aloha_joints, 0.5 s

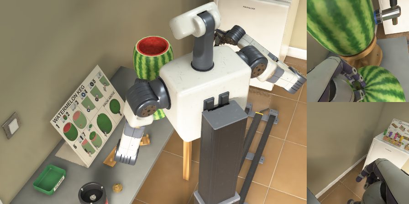R joints 1 49 0 124 30 -69 66, 525 -340 300, 31 32 -90, 85 -51 11, 25, tips 15 19 124, 15 75 126, 6 43 74, -10 40 66, -21 39 59. L joints 8 13 -33 111 12 -71 26, 466 26 142, -6 -20 -98, -96 27 0, 3, tips 15 -36 124, 24 -52 125, 6 -57 125, -10 -42 56, -22 -42 51. Torso joints 920. Base. Camera -912 582 1593, 66 -27 -70, -42 -91 -5
[0.141, 0.231, -0.581, 1.929, 0.207, -1.241, 0.458, 0.03, 0.015, -0.036, 0.124, 0.024, -0.052, 0.125, 0.006, -0.057, 0.125, -0.010, -0.042, 0.056, -0.022, -0.042, 0.051, 0.015, 0.864, -0.007, 2.159, 0.517, -1.198, 1.145, 0.26, 0.015, 0.019, 0.124, 0.015, 0.075, 0.126, 0.006, 0.043, 0.074, -0.010, 0.040, 0.066, -0.021, 0.039, 0.059, 0.920, 0.000, 0.000, 0.000]

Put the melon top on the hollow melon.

[0.162, 0.247, -0.558, 1.975, 0.245, -1.297, 0.454, 0.00, 0.017, -0.055, 0.117, 0.022, -0.044, 0.122, 0.005, -0.048, 0.121, -0.010, -0.043, 0.056, -0.021, -0.042, 0.051, 0.012, 0.864, -0.005, 2.161, 0.515, -1.198, 1.146, 0.26, 0.015, 0.019, 0.124, 0.015, 0.076, 0.125, 0.006, 0.043, 0.074, -0.010, 0.040, 0.065, -0.020, 0.038, 0.059, 0.920, 0.000, 0.000, 0.000]
